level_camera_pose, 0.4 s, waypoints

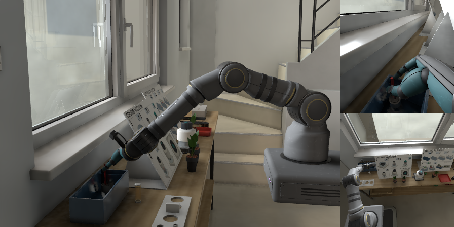R -211 395 1179, -73 68 4, 8 2 100, 10, tips 13 24 105, 13 56 105, 6 37 59. Base. Camera 487, 0 18 98, 100 0 0
R447599545427568504508502600010t500500500i500500500m500500500 B500500500

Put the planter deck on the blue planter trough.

R449596545427568504508502600010t500499500i500499500m500500504
